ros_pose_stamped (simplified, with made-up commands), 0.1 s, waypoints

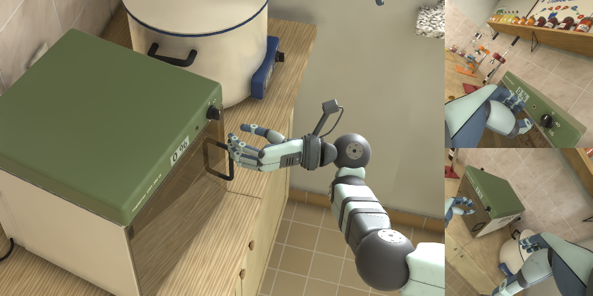R 513 -229 488, 0 0 -100, 100 0 0, 81, tips 13 -10 103, 18 89 104, 3 90 105, -11 90 102. L 659 -16 313, 93 -36 0, -36 -93 -9, 22, tips 13 -22 104, 18 -57 106, 4 -57 105, -10 -57 102. Camera 407 827 1312, 21 -61 -76, -96 -29 -3
right_pose: {position: {x: 0.5134, y: -0.2289, z: 0.4877}, orientation: {x: -0.707, y: -0.707, z: 0.000, w: 0.000}}
right_gripper: {position: 0.0806}
right_thumb: {thumb_x: 0.0125, thumb_y: -0.0103, thumb_z: 0.1033}
right_index: {index_x: 0.0178, index_y: 0.0890, index_z: 0.1043}
right_middle: {middle_x: 0.0033, middle_y: 0.0896, middle_z: 0.1053}
right_ring: {ring_x: -0.0106, ring_y: 0.0899, ring_z: 0.1022}
left_pose: {position: {x: 0.6589, y: -0.0156, z: 0.3127}, orientation: {x: 0.688, y: -0.160, z: 0.702, w: 0.096}}
left_gripper: {position: 0.0223}
left_thumb: {thumb_x: 0.0127, thumb_y: -0.0220, thumb_z: 0.1043}
left_index: {index_x: 0.0176, index_y: -0.0567, index_z: 0.1056}
left_middle: {middle_x: 0.0035, middle_y: -0.0570, middle_z: 0.1053}
left_ring: {ring_x: -0.0104, ring_y: -0.0574, ring_z: 0.1022}

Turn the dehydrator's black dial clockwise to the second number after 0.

right_pose: {position: {x: 0.5137, y: -0.2287, z: 0.4875}, orientation: {x: -0.707, y: -0.707, z: 0.000, w: 0.000}}
left_pose: {position: {x: 0.6650, y: -0.0337, z: 0.3086}, orientation: {x: 0.702, y: -0.089, z: 0.701, w: 0.086}}
left_gripper: {position: 0.0224}
left_thumb: {thumb_x: 0.0119, thumb_y: -0.0221, thumb_z: 0.1044}
left_index: {index_x: 0.0176, index_y: -0.0569, index_z: 0.1056}
left_middle: {middle_x: 0.0035, middle_y: -0.0570, middle_z: 0.1054}
left_ring: {ring_x: -0.0105, ring_y: -0.0573, ring_z: 0.1022}
